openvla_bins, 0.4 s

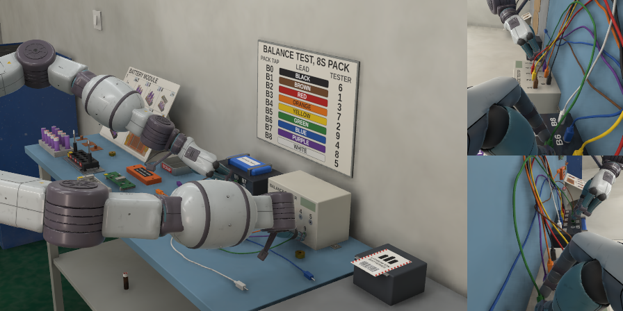R 160 201 1641, 63 43 64, -55 -33 76, 0, tips 21 45 153, 24 72 155, 9 54 86. L -16 75 1882, 68 46 56, -55 -18 81, 0, tips 20 -45 152, 24 -72 154, 9 -56 78. Base. Camera 763, 0 -95 -32

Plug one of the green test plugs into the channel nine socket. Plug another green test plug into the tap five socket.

132 128 130 128 128 128 0 128 128 128 128 128 128 128 128 124 128 128 128 128 128 128 0 128 125 127 129 131 128 128 129 129 128 128 128
